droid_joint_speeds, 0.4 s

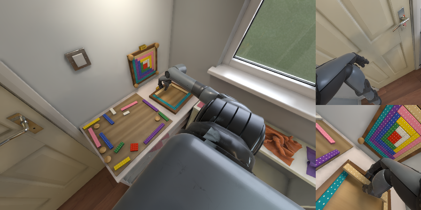R joints -4 54 7 81 62 -51 -14, 495 -604 73, -2 0 -100, 100 -4 -2, 17, tips 17 29 123, 25 64 124, 6 63 125, -14 43 56. L joints 1 45 24 119 49 -90 5, 495 471 290, 0 0 -100, -100 0 0, 96, tips 17 13 122, 29 -106 123, 6 -107 125, -18 -107 121. Torso joints 744. Base. Head -50 51. Camera 99 -59 693, 40 -49 -78, -77 -64 0

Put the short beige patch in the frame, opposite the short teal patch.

[0.24, -0.01, -0.06, -0.45, 0.25, 0.04, -0.49, 0.98, 0.000, 0.000, 0.000, 0.000, 0.000, 0.000, 0.000, 0.000, 0.000, 0.000, 0.000, 0.000, 0.00, 0.00, 0.00, 0.00, 0.00, 0.00, 0.00, 0.00, 0.000, 0.000, 0.000, 0.000, 0.000, 0.000, 0.000, 0.000, 0.000, 0.000, 0.000, 0.000, 0.000, 0.000, 0.000, 0.000, 0.00, 0.00]
